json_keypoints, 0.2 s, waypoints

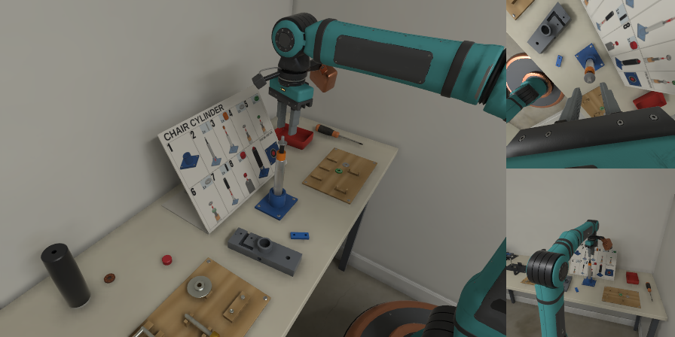R 602 124 1051, 0 0 -100, 100 -5 0, 35. Base. Camera 94 648 1455, 62 -51 -60, -62 -79 3
{"arm": {"points": [601.9, 124.2, 1170.9, 574.7, 125.5, 1050.9, 629.3, 122.6, 1050.9]}, "base": [0.0, 0.0, 0.000]}

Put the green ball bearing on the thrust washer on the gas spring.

{"arm": {"points": [600.2, 76.4, 1161.8, 573.1, 77.8, 1041.8, 627.8, 74.8, 1041.9]}, "base": [-0.1, -0.1, 0.000]}
